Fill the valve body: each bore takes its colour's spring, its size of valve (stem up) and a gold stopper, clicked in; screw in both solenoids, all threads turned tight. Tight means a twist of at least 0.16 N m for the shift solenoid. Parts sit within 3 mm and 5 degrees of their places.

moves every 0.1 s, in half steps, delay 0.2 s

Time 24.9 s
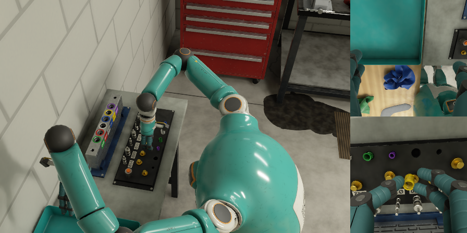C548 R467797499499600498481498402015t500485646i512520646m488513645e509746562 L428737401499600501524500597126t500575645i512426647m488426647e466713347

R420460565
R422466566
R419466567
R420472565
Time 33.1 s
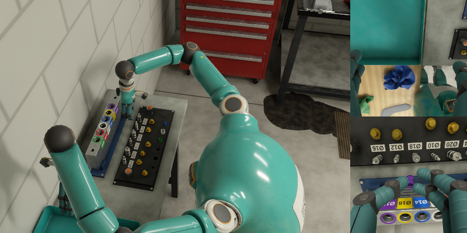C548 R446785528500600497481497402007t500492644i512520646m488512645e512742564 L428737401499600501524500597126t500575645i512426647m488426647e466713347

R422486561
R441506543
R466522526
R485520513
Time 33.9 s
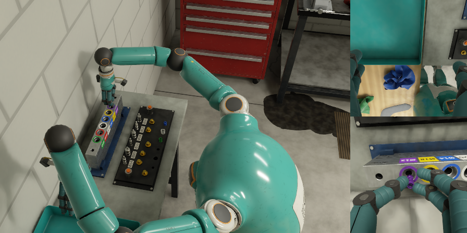C548 R430786540499600498481498402007t500492644i512520646m488512645e502744557 L428737401499600501524500597126t500575645i512426647m488426647e466713347

R501516503
R501518503
R500516500e504500502
R500516500
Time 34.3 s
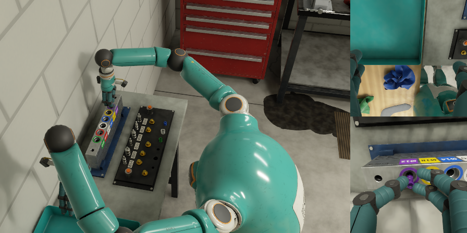C548 R430788541499600498481498402007t500492644i512520646m488512645e503745557 L428737401499600501524500597126t500575645i512426647m488426647e466713347

R500514500
hold
hold
R500498500
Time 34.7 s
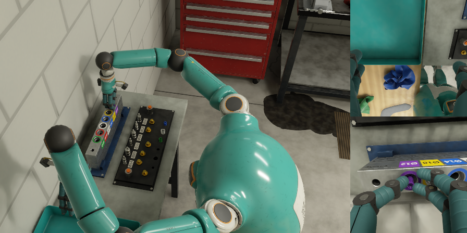C548 R430791541499600498481498402007t500492644i512520646m488512645e503746558 L428737401500600500524500597126t500575645i512426647m488426647e466713347

hold
Rt500504498m500495498
Rt500501499m500498499
Rt500499500i500501500m500501500
Rt500498500i500503500m500502500
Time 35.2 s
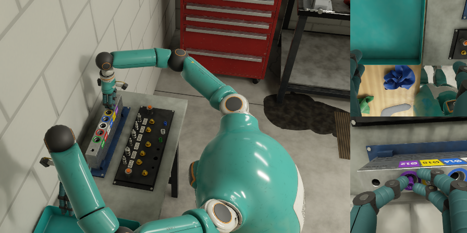C548 R430791541499600498481498402008t500492644i512520646m488513645e503745558 L428737401499600501524500597126t500575645i512426647m488426647e466713347

Rt500497500i500504500m500503500
Rt500497500m500503500
R500498500t500496500i500499500
R501482498t500493501i500497500m500501501
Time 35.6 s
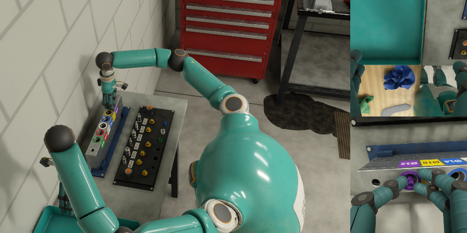C548 R430791541499600498481498402013t500489644i512522646m488515645e503745558 L428737401499600501524500597126t500575645i512426647m488426647e466713347

R510466493t500493501i500496500m500502501
R539472478500502500500m500502501
R569490463
R585506457501504498500m500501501
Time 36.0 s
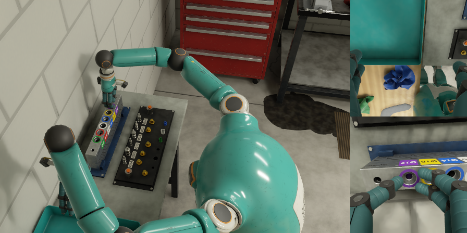C548 R432786540499600498481498402020t500482645i512520646m488517646e505743559 L428737401500600501524500597126t500575645i512426647m488426647e466713347

R586514455t500499500e556496536
R587522454498504499500e552494530
R585524453498504499500e549498527
R585526453498504499500e544494520
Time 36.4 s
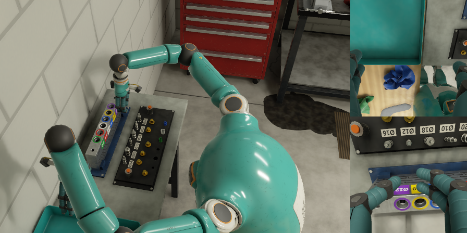C548 R450788530499600499479498402022t500480645i512519646m488519647e517743567 L428737401500600501524500597126t500575645i512426647m488426647e466713347

R586536455499504497500
R582534456498504499500
R579542457498504499500
R573548460500504500500
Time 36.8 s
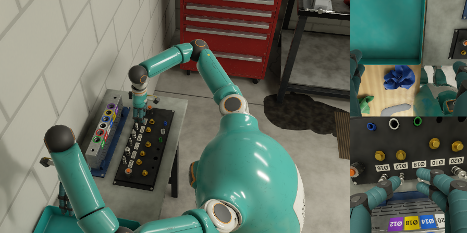C548 R468794520499600498476498403022t500480645i512519646m488519647e526742571 L428736401499600501524500597126t500575645i512426647m488426647e466713347

R564554465
R543554478499504497500
R519544491
R506526496498502499500
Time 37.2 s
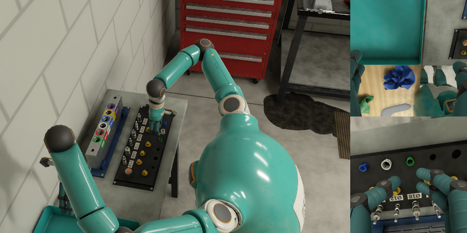C548 R483805512499600499473498404022t500480645i512519646m488519647e530745573 L428737401500600501524500597126t500575645i512426647m488426647e466713347

hold
hold
hold
hold
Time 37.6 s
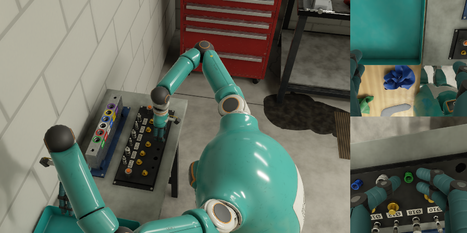C548 R485810511499600498472498404022t500480645i512519646m488519647e530747573 L428737401499600501524500597126t500575645i512426647m488426647e466713347

R497500501
hold
R499500502
hold
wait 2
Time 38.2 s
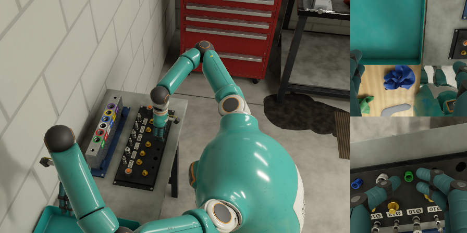C548 R484810512499600498472498404022t500480645i512519646m488519647e530747573 L428737401499600501524500597126t500575645i512426647m488426647e466713347

R500512500
R500522500
R503526499
R502524501
R500516500
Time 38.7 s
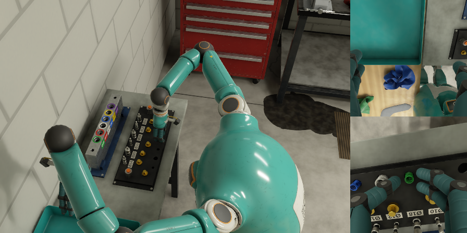C548 R484813512500600498472498404022t500480645i512519646m488519647e529748573 L428737401499600501524500597126t500575645i512426647m488426647e466713347

R500506500
hold
hold
Rt500507499m500493498
